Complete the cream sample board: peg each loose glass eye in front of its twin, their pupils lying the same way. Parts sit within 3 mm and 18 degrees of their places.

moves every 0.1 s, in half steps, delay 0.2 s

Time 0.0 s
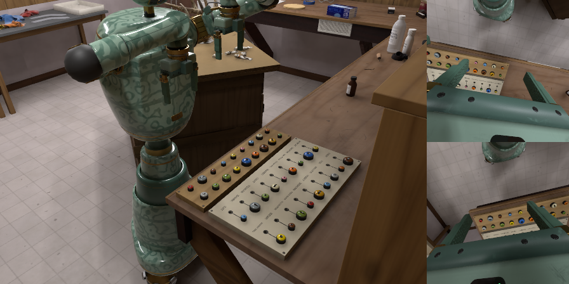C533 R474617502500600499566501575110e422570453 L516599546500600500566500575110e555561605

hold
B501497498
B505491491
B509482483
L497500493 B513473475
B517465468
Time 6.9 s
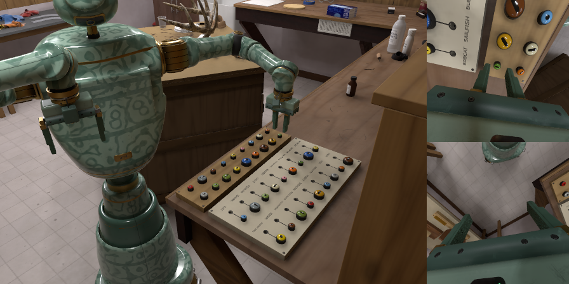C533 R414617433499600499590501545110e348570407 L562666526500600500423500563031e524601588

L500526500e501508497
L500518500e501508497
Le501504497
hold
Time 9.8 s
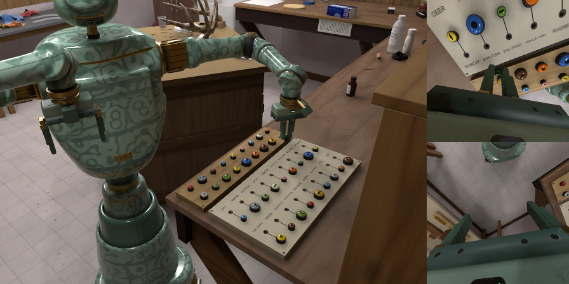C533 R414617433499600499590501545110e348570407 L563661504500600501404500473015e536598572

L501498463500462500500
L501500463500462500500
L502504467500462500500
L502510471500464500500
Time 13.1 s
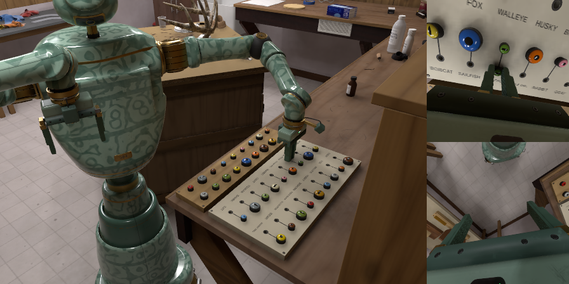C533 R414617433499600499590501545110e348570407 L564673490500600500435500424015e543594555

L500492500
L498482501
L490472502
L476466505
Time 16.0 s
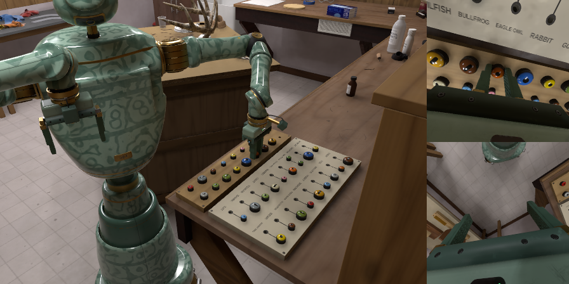C533 R414617433499600499590501545110e348570407 L536673496500600500436500423025e539596565

L505460496
L513454489
L529460476
L548470458
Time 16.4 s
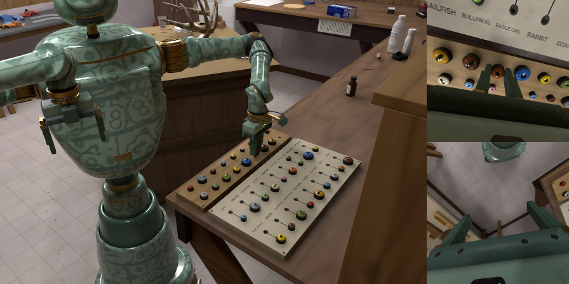C533 R414617433499600499590501545110e348570407 L536668495500600499436499423025e538596566

L561486448
L564502445
L555516453e517484444
L539526468
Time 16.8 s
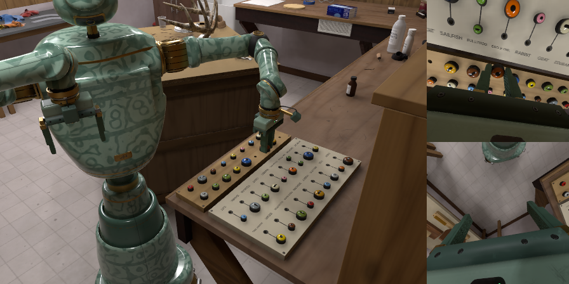C533 R414617433499600499590501544110e348570407 L546662487499600500436500423025e541594559

L523528482
L509526494
L502516499
hold
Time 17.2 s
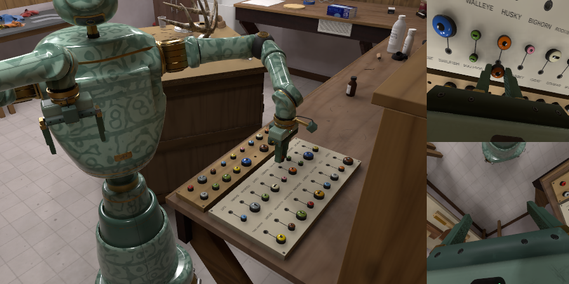C533 R414618433499600499590501545110e348570407 L555667480499600500436500423025e544592549

L498502501
hold
hold
hold
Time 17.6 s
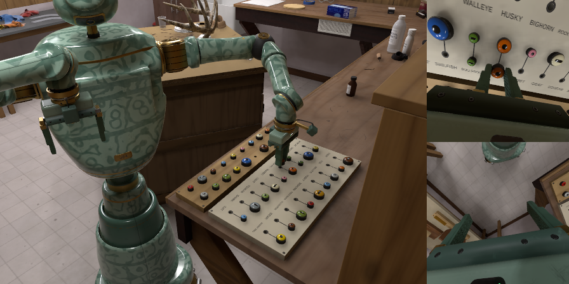C533 R414617433499600499590501545110e348570407 L555669479500600500436500423025e544592548

hold
L500500500
L500504500
L500506500
L500508500
L500510500
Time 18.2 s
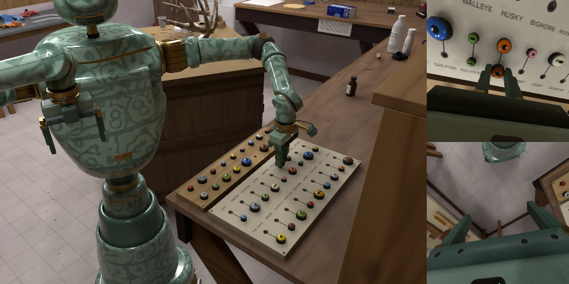C533 R414617433499600499590501545110e348570407 L555670479500600500436500423025e544592548

L500512500
L500510500
L500510500
L501508502
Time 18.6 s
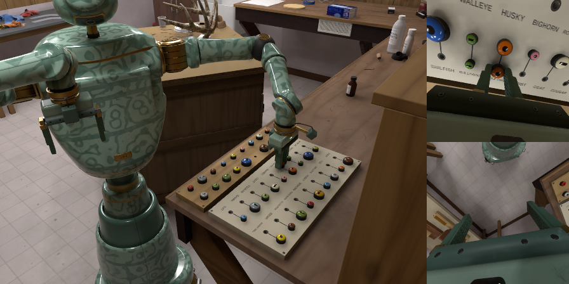C533 R414617433499600499590501545110e348570407 L555673479500600500436500424025e544593547

hold
hold
L500500500
hold
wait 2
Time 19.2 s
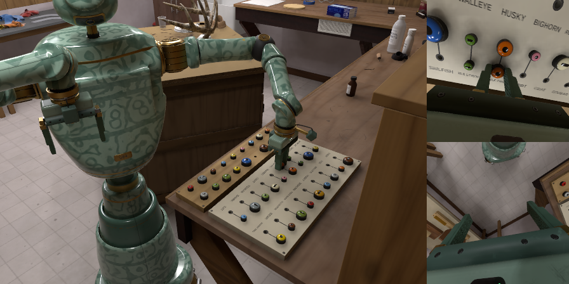C533 R414618433499600499590501545110e348570407 L555673479500600500436500423025e544593547

hold
L500500500500500500510
hold
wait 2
L501492502
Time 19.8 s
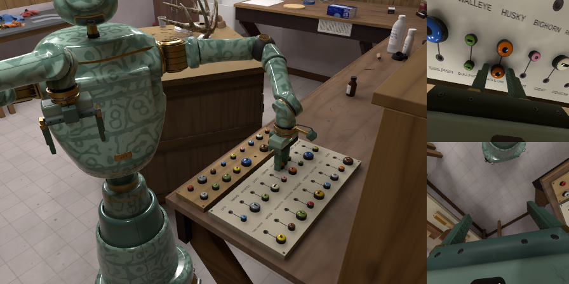C533 R414618433499600499590501545110e348570407 L555674479500600500436500424035e544593547

L499480503
L493470505
L484464513
L468466528
L447476546
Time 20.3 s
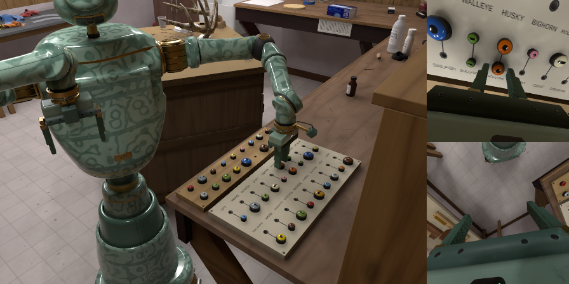C533 R414617433499600499590501545110e348570407 L554670480500600500436500423035e544593548

L431486559
L421494567
L418502571
L423512567
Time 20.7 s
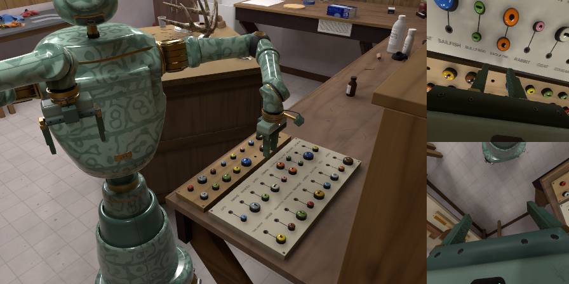C533 R414617433499600499590501545110e348570407 L544665488500600499436500423035e541594560

L438520554
L455530539
L473534524e490508513
L488530509e498508501
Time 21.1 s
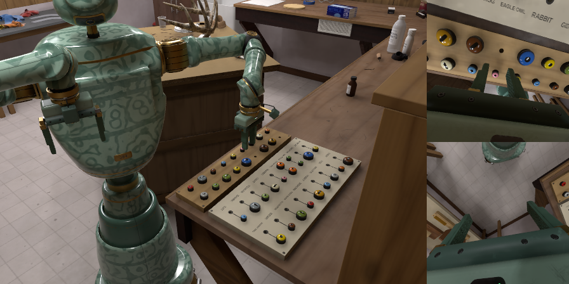C533 R414617433499600499590501544110e348570407 L529666502500600499436500423035e535597573

L499520503
hold
L498500501
hold
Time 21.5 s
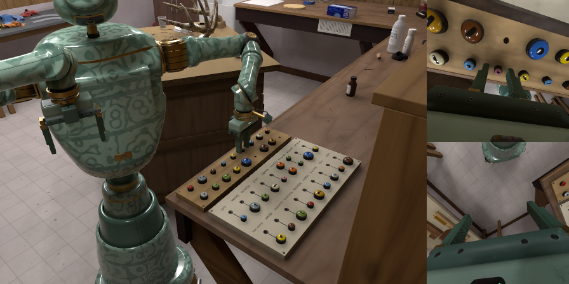C533 R414617433499600499590501545110e348570407 L525673505500600500436500423035e534599575

hold
L500500500502502499465
hold
L500500500500500500500
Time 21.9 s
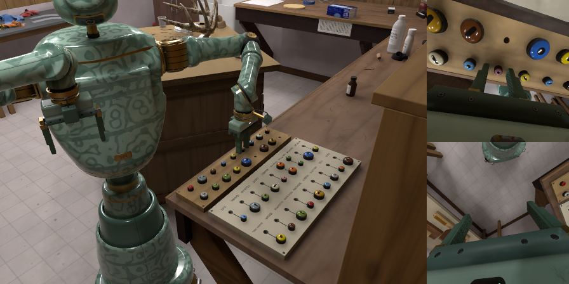C533 R414617433499600499590501545110e348570407 L525673505500600500436499423035e534599575

hold
hold
hold
hold
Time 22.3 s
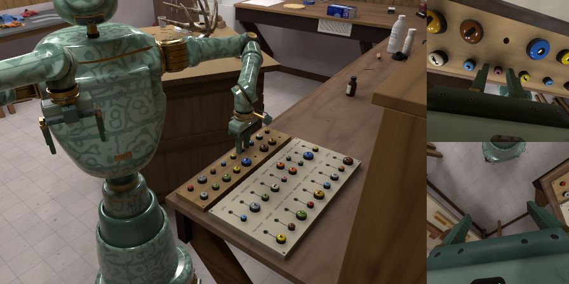C533 R414617433499600499590501545110e348570407 L525673505500600500435500424035e534599574

hold
L500490500
L498476501
L500462496
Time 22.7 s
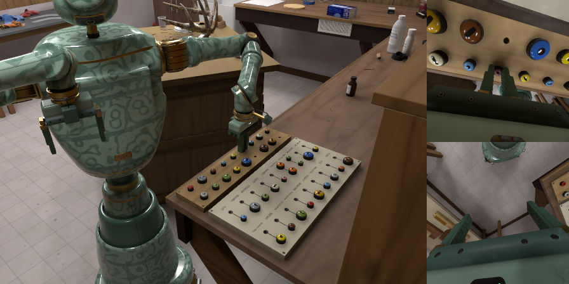C533 R414617433499600499590501545110e348570407 L525673505500600500435500424015e534599574

L508454486
L515458473
L527470453
L536482439
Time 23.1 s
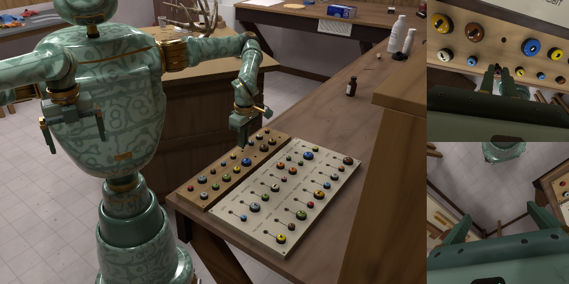C533 R414617433499600499590501545110e348570407 L526666504500600500435500424015e534598575

L543492428
L545496422
L545498422
L544502427
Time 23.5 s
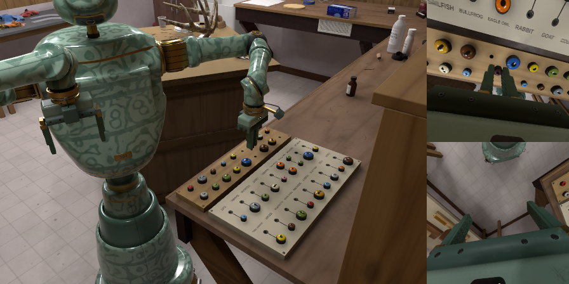C533 R414617433499600499590501545110e348570407 L533661491499600501435500424015e540594562

L541508430e514482430
L534516444
L523526461
L514530480
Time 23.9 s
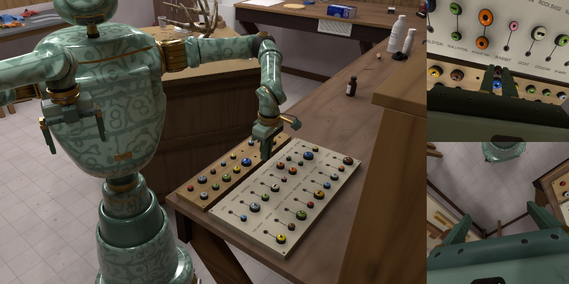C533 R414618433499600499590501545110e348570407 L542662475499600501435500424015e544591545

L506528493
L502520499
hold
hold
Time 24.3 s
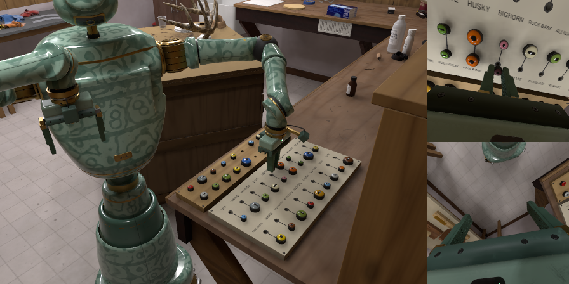C533 R414617433499600499590501545110e348570407 L546668469500600501435500424015e545591538

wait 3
L499500503
L499502503
L498506501
L500508500
